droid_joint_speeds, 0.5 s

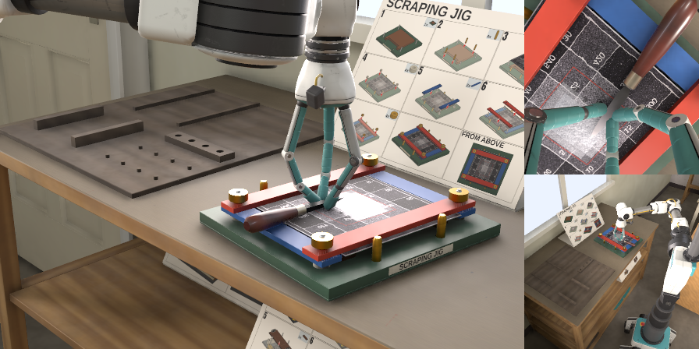R joints 64 82 -71 115 84 -85 -46, 450 -480 49, -3 0 -100, 21 98 -1, 6, tips 0 -13 199, 2 6 198, -7 5 198. Torso joints 373. Base. Camera -528 -984 508, 79 49 -36, 52 -85 0

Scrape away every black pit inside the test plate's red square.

[0.11, -0.14, -0.09, 0.05, -0.04, -0.08, -0.39, 1.00, 0.000, 0.000, 0.000, 0.000, 0.000, 0.000, 0.000, 0.000, 0.000, 0.001, 0.000, -0.001, 0.002]
